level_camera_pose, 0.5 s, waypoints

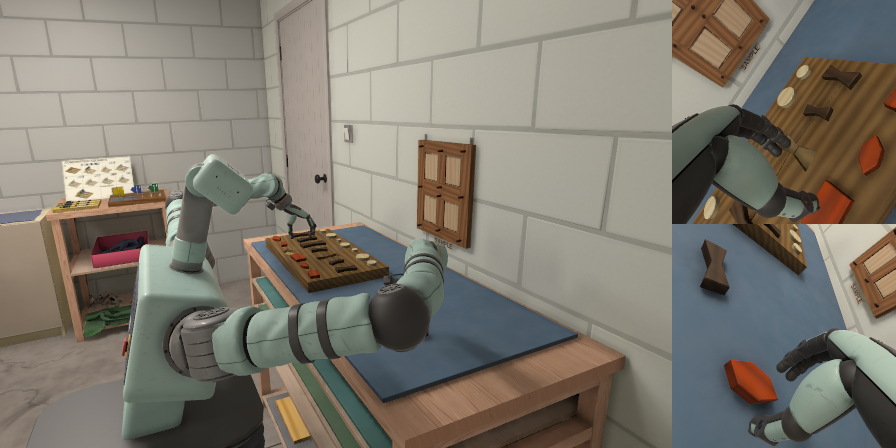R 176 485 923, 0 100 -1, 14 1 99, 49, tips 13 9 104, 18 70 106, 4 70 105. L -132 424 1407, 0 100 0, -99 0 -15, 50, tips 13 -8 104, 17 -71 106, 3 -71 105. Base. Camera 568, -1 27 96, 100 3 0
R544621481500600499514501599049t500500500i500500500m500500500 L467606602500600500401500485050t500500500i500500500m500500500 B500500500

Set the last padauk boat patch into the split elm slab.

R543627488500600500508500600049 Li501499500
